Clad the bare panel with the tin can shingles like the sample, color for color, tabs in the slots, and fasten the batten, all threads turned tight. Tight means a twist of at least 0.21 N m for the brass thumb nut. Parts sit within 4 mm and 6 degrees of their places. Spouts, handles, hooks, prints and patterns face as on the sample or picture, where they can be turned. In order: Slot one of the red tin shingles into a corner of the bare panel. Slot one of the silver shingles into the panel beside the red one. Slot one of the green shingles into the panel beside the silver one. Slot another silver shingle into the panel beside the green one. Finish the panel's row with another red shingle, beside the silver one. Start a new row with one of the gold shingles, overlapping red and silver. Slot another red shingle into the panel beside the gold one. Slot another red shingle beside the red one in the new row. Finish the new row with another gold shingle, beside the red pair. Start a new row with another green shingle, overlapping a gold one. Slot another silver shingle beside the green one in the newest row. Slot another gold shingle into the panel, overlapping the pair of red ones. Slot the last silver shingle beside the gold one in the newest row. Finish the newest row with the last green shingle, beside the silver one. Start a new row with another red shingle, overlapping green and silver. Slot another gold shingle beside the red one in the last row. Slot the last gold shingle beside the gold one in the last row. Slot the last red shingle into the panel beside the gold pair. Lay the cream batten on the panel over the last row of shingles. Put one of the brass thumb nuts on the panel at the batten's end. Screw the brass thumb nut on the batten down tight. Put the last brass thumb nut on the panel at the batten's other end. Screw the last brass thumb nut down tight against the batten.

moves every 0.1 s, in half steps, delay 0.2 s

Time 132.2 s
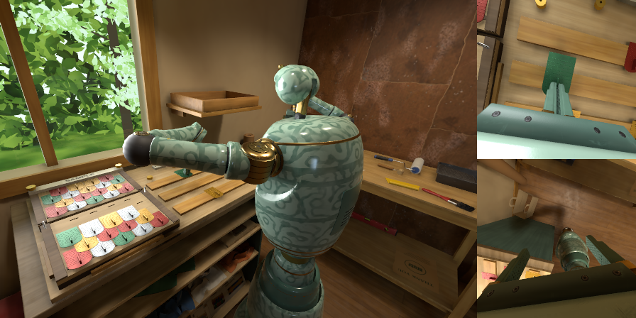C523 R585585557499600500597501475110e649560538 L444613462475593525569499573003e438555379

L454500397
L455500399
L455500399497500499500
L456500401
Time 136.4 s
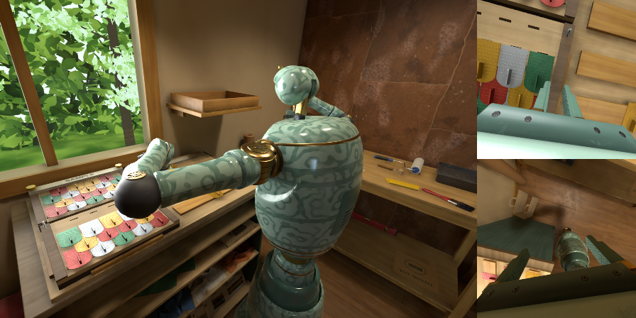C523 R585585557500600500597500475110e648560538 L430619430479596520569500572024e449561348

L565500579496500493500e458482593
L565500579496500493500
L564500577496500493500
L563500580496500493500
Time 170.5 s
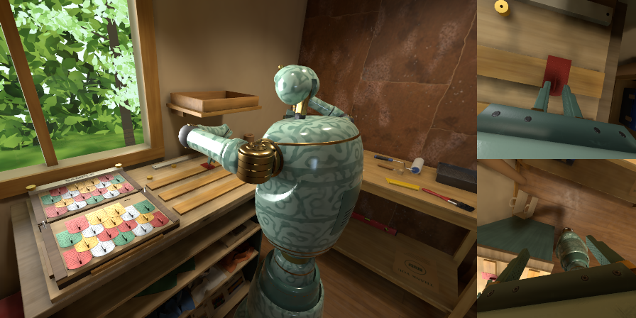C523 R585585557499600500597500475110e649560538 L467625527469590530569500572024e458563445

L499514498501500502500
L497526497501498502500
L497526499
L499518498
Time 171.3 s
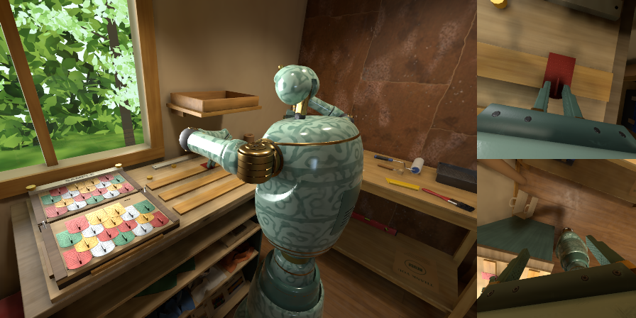C523 R585585557499600500597500475110e649560538 L466631527468590530569500573024e458566445

hold
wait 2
L500496500
L500478500
L499456498
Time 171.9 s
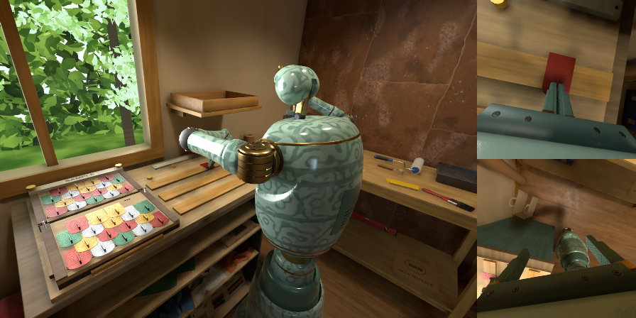C523 R585585557499600500597500475110e649560538 L466631527468590530569500573003e458566445

L493430486
L483418470
L470438443
L457468417499500498500
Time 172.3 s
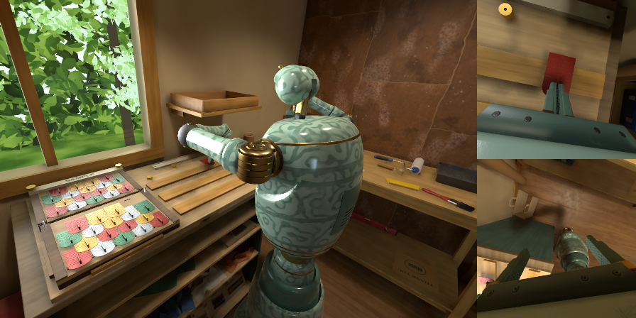C523 R585585557499600500597500475110e649560538 L465619525468590530569500573003e455557441

L449488405e446480411
L447498402497500499500
L450500403
L448500404497500499500
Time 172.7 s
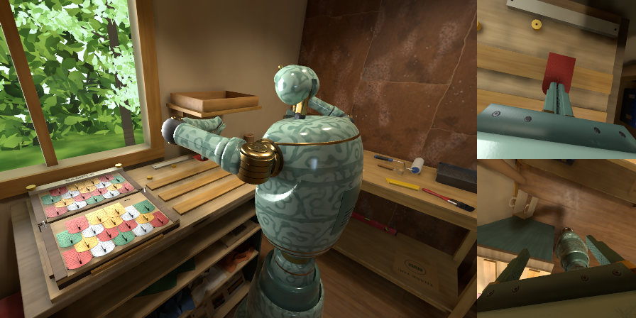C523 R585585557499600500597500475110e649560538 L456613508468590531569500572003e444552423

L447502402
L447502402497498499500
L450500403
L450500403497500499500
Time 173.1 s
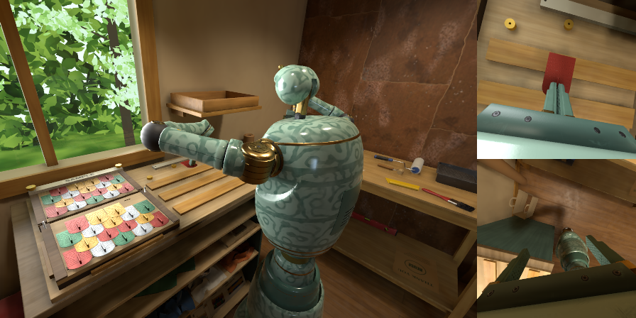C523 R585585557499600500597500475110e649560538 L445613486469590530569500572003e437553400

L448500404
L448500404497500499500
L451500405
L451500405
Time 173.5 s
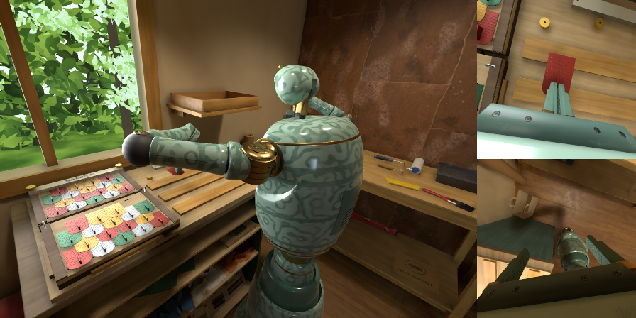C523 R585585557499600500597500475110e649560538 L433613465469591529569500572003e438555376

L449500405
L449500405499500498500
L451498405
L451500407497498499500
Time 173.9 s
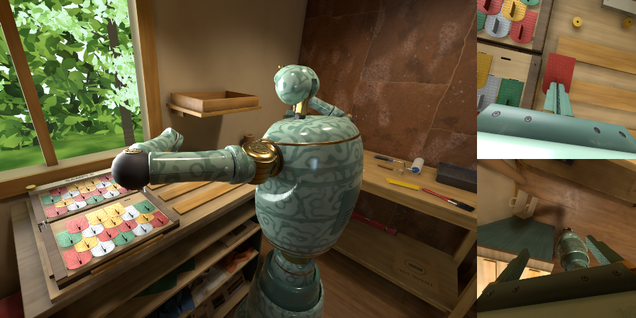C523 R585585557499600500597501475110e649560538 L422613444470591529569500572003e446559354

L450506409
L455516418
L473528446
L490534476
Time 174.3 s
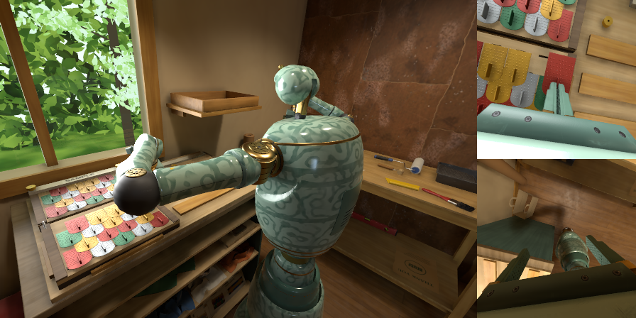C523 R585585557499600500597501475110e649560538 L411614424471591528569500573003e455563340

L498526494
L500512500
L500504500
hold
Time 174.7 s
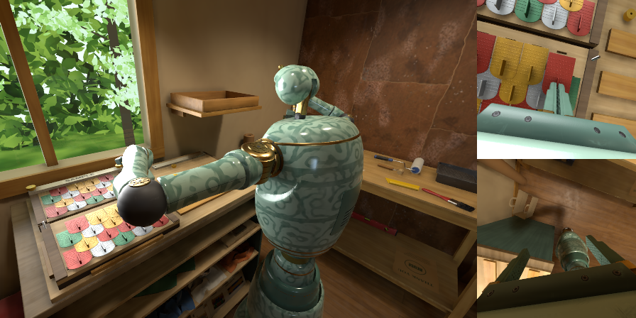C523 R585585557499600500597500475110e649560538 L408620419470591528569500573003e456563339

hold
L502500499
hold
L500500500
L498500501
L490504508499502498500
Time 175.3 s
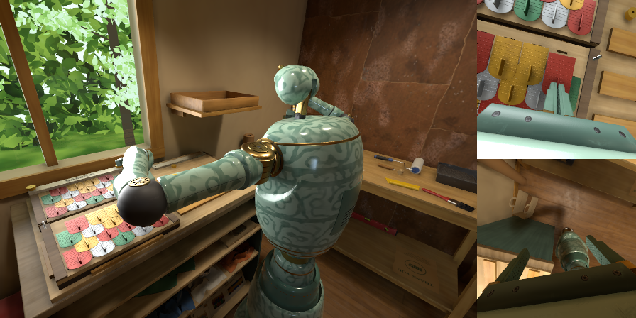C523 R585585557499600500597500475110e649560538 L408620418470591528569500573003e456563339

L482508515
L487510511
L497510503
L502510499
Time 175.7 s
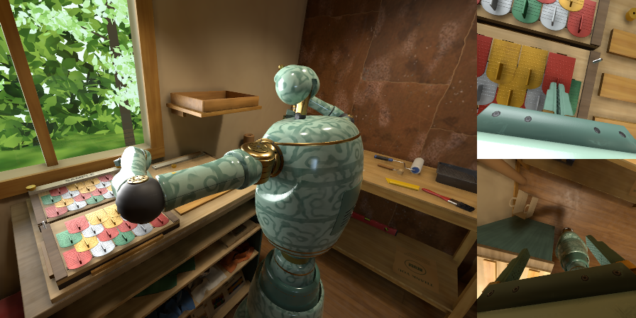C523 R585585557499600500597500475110e649560538 L406622421472592528569500572003e454563342

L501512497
L500512500
L500510500
hold
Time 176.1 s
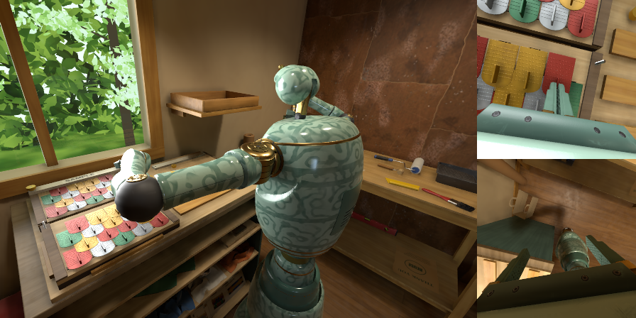C523 R585585557499600500597500475110e649560538 L406625421471592528569500572003e454563342

hold
hold
L501500497
L501498497
hold
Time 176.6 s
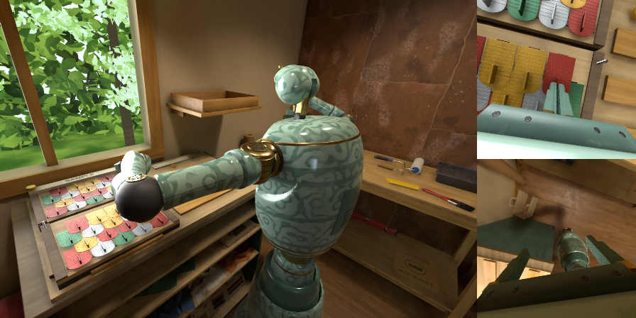C523 R585585557499600500597500475110e649560538 L406625421471591528569500572003e454563342

L500498500500500500521
hold
hold
hold
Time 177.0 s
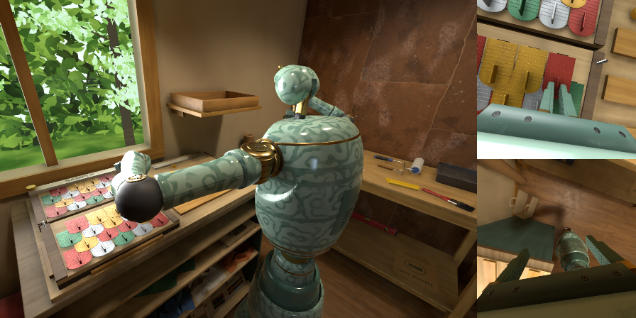C523 R585585557499600500597500475110e649560538 L406625421471592528569500572024e454563342

L500496500
L500484500
L500470500
L502464499
L502464499
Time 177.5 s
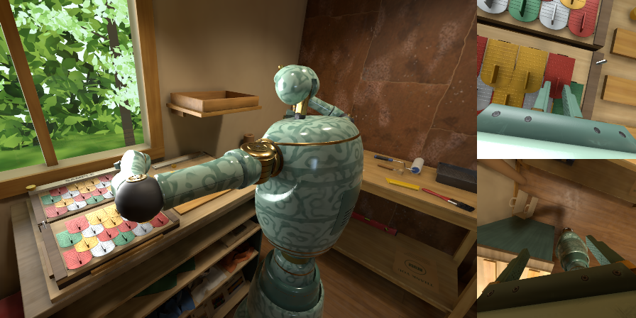C523 R585585557499600500597500475110e649560538 L406623421471592528569500572024e454563341

L500472500
L498478501
L500488500
hold
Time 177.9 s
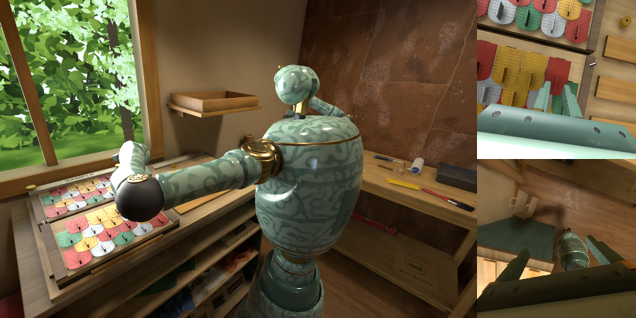C523 R585585557499600500597500475110e649560538 L406616421471592528569500572024e454563341

hold
hold
B500501497
B501502488
B501505475
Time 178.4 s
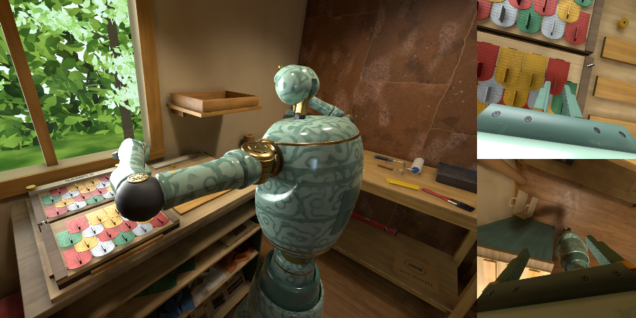C523 R585585557499600500597500475110e649560538 L406615421471592528569500572024e454562341

B502507462
B503509451
B503511442
B504513434
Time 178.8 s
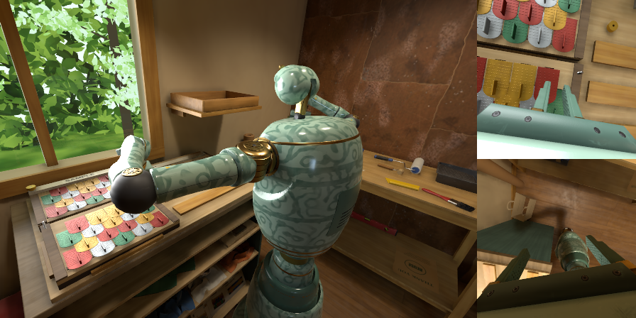C523 R595585554499600500594500467110e659560527 L404615434474592531576500565024e443562353

B504513429
B504513427
B505514427
B505514430
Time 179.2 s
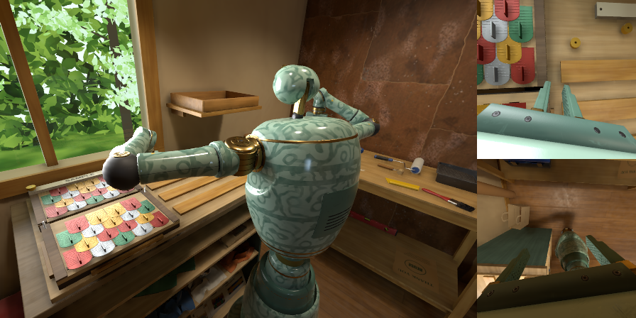C523 R617585543499600500585500448110e674560503 L405615466481592535588500548024e426562379

B504512433
B503511441
B503509450
B502507461
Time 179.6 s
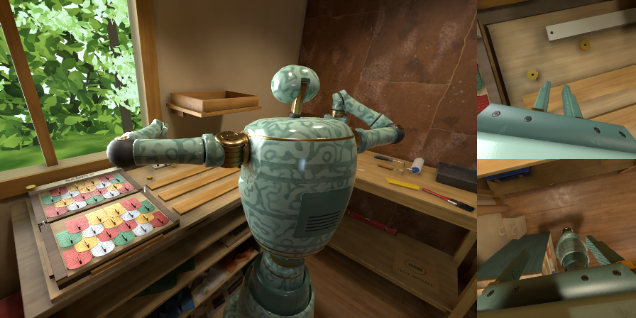C523 R636585528499600500572500431110e683560478 L413615497489592538596500529024e416562407

B501505473
B500503487
hold
hold
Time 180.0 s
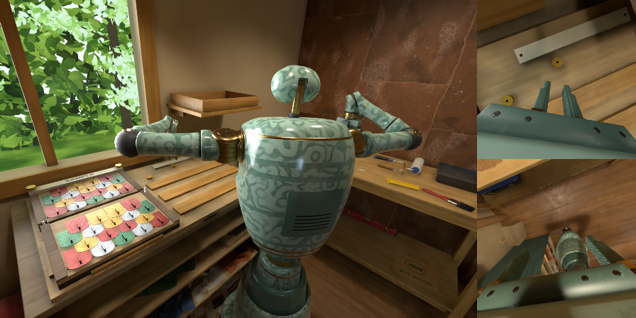C523 R645585519499600500565501424110e686560467 L420615512493592539598500518024e413562419

hold
hold
hold
L499500503500486494532
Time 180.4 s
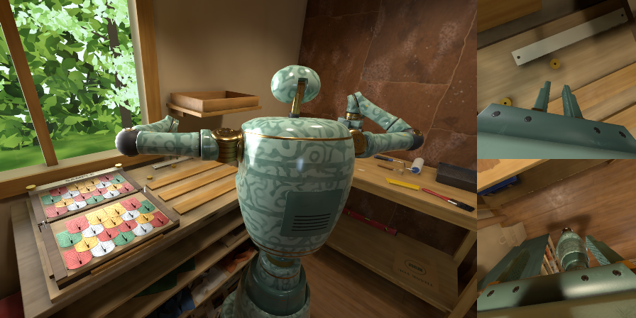C523 R645585519499600500565500424110e686560467 L420615512493592539598500518024e413562419

L496504508497468486500
L493506515497448478500
L490508520497430473500
L486510526493424473500
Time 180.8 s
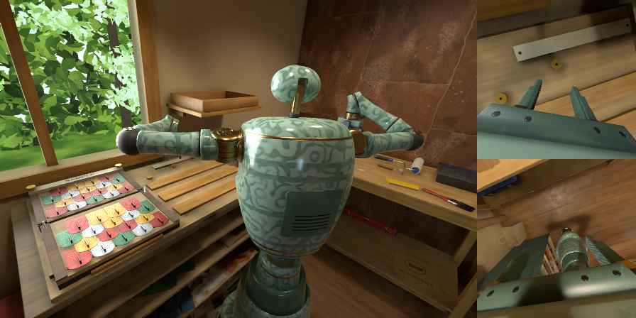C523 R645585519499600500565500424110e686560467 L419616514494593536591490541056e413562422

L484512529490422472500
L484514533489420474500
L482514534488420479500
L482512534489420480500e511494562
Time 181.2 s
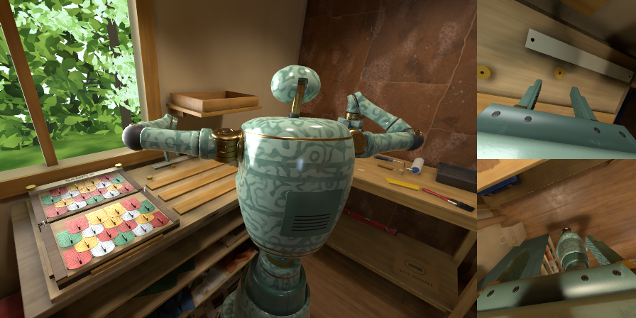C523 R645585519499600500565500424110e686560467 L415619521496596526548479585056e413562434

L482512534488420483500e514496567
L482512534487418486500e519498568
L482514534487418487500
L484512533488418489500
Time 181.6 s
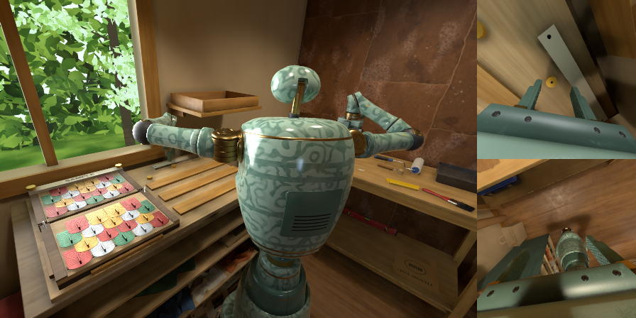C523 R645585519499600500565500424110e686560467 L411622528497599514486486598056e417561449

L485512530487422494500
L486508526490438497500
L489506518493458498500
L492504513494478500500
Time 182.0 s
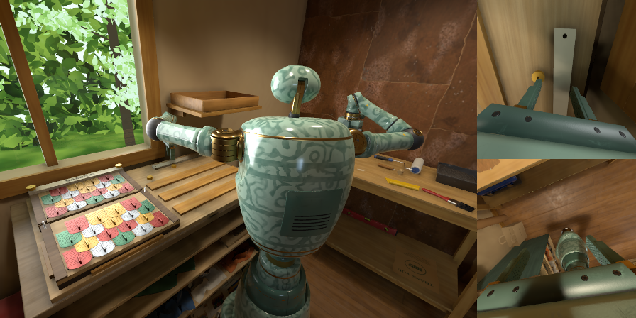C523 R645585519499600500565500424110e686560467 L408625535500600504435497576056e423563463

L494504508
L497504503498500501500
L498504501
L500504500500502500500
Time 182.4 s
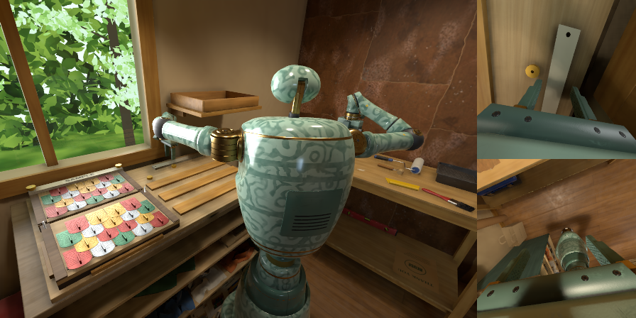C523 R645585519499600500565500424110e686560467 L407626537500600500427500569056e426563468

hold
hold
L499500498
hold
hold
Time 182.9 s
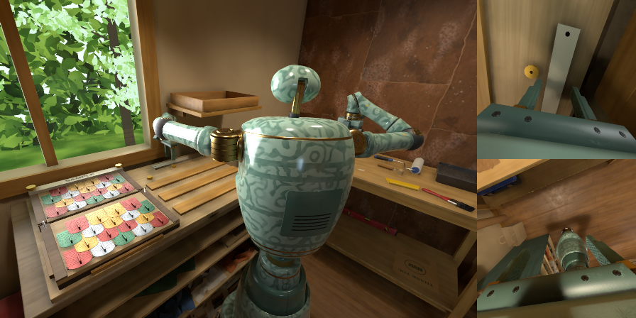C523 R645585519499600500565500424110e686560467 L407626538500600500428500569056e426564468

L505514502
L510528505
L508532506
L505532502500498500500
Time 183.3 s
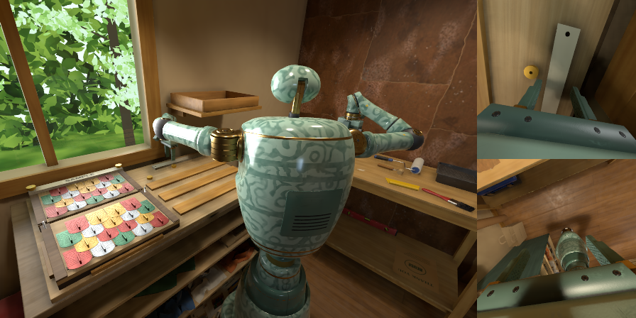C523 R645585519499600500565500424110e686560467 L407629538500600500428500569056e427565469

L502524499
L500512500
L500504500
hold
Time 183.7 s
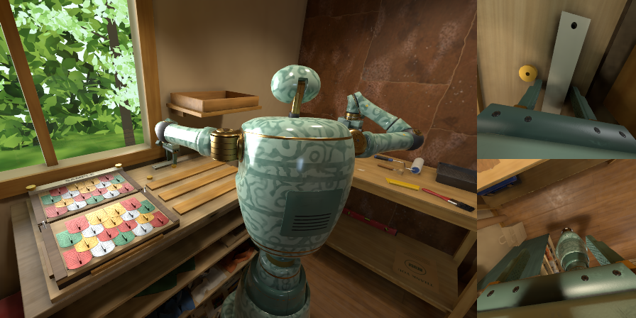C523 R645585519499600500565500424110e686560467 L408635539500600500427500569056e428568470

hold
L499498498500500500460
L499498498500500500460
L500498500500500500461
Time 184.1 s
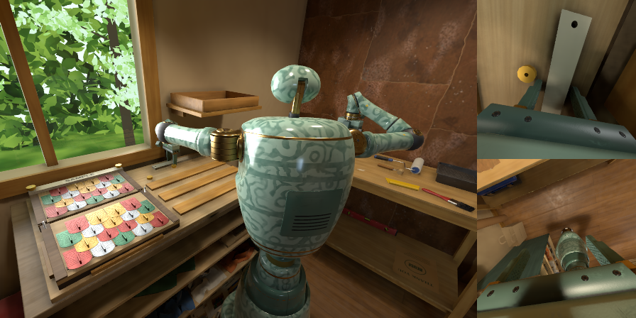C523 R645585519499600500565500424110e686560467 L408635539500600500427500569051e428568470

hold
L502496499
L501480497
L497460492
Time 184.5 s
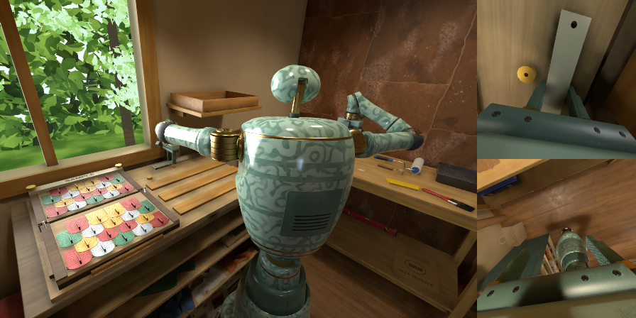C523 R645585519499600500565500424110e686560467 L408635539500600500427500569039e428568470

L488450466
L478448436
L470452417
L470458411
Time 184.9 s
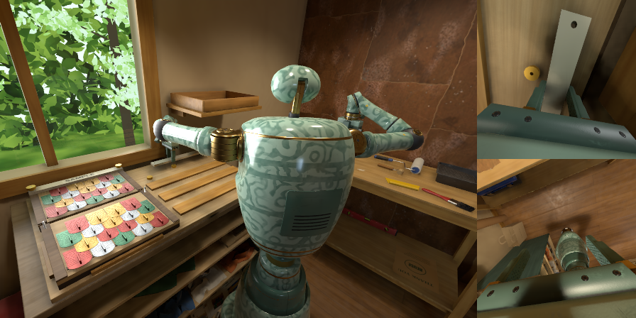C523 R645585519499600500565500424110e686560467 L407627534499600500428500569039e422563461

L469460409
L468462407499500498500
L467474403
L466486402
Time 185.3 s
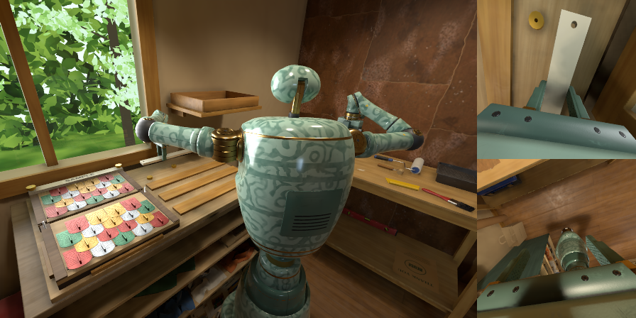C523 R645585519499600500565500424110e686560467 L400618514499600500428499569039e415560441

L466492402
L464496400
L465498402
L466498402
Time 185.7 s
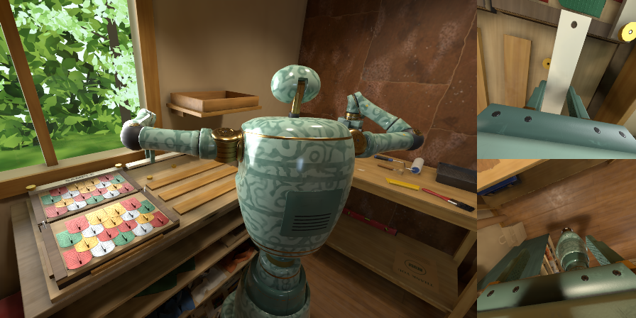C523 R645585519499600500565500424110e686560467 L392615493500600500428500569039e413562421

L466500400e516518423
L466500402e516520429
L467498403e519516432
L465498402e521512438
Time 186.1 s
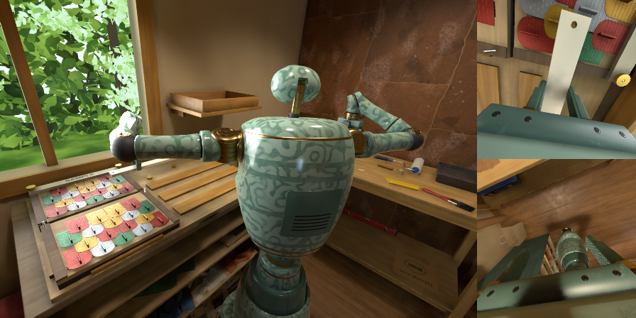C523 R645585519499600500565500424110e686560467 L385615471500600500428500569039e416565404

L465498402e523508444
L466498402e521504451
L467498403e524500452
L467498403e523498456
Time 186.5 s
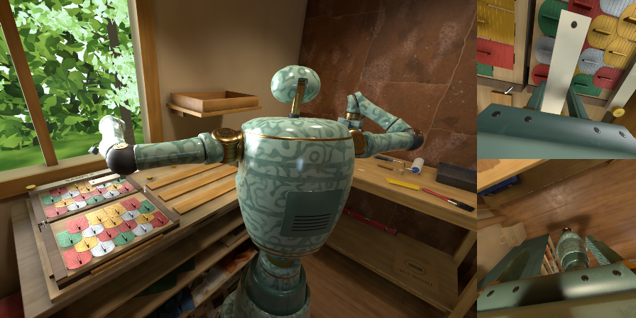C523 R645585519499600500565500424110e686560467 L377615449500600501428499569039e421567390

L465498402e521498463
L465500404
L468500405
L469498409
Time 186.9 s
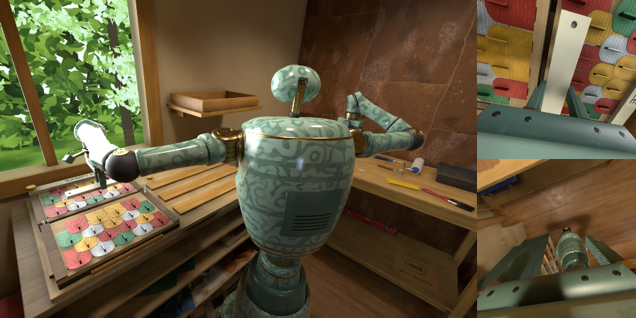C523 R645585519499600500565500424110e686560467 L369615428500600501428499569039e426567382

L477504432
L486510460
L494512483
L499508496499500498500
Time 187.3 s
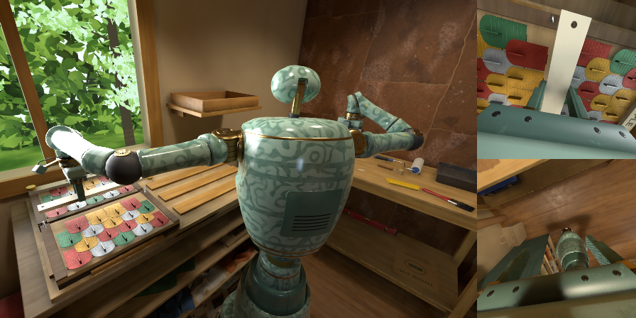C523 R645585519499600500565501424110e686560467 L363616411500600501428499569039e428565378

L500504500
hold
L501500502
L501500502
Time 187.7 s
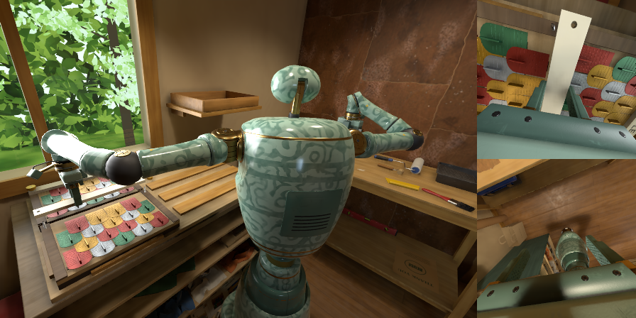C523 R645585519499600500565500424110e686560467 L363618409500600500428500569039e428566379

hold
hold
L512498492e509508489
L524498483
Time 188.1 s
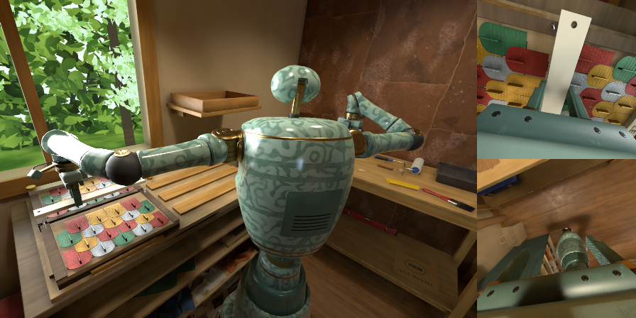C523 R645585519499600500565500424110e686560467 L363618410500600500428500569039e428566379

L527498480
L525498481
L515500489
L505502496
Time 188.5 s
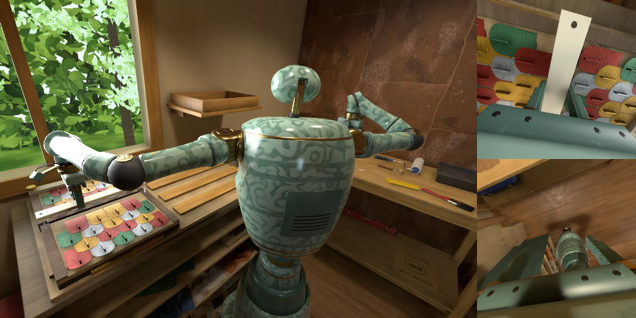C523 R645585519499600500565500424110e686560467 L368618406500600500428500569039e432567373

L500502500500498500500
hold
hold
L500504500
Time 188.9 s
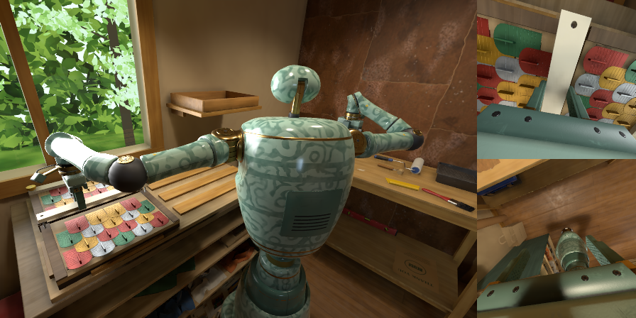C523 R645585519499600500565500424110e686560467 L369618405500600500427500568039e433567373

L500508500502502499500
L500510500
L502510499500500500500
L502508499
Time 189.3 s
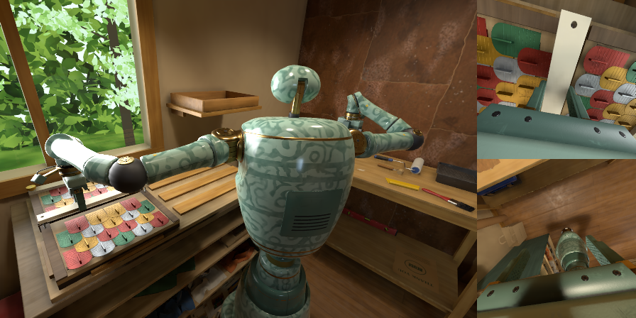C523 R645585519499600500565500424110e686560467 L369620405500600501428500569039e433568373

L500506500
hold
hold
hold
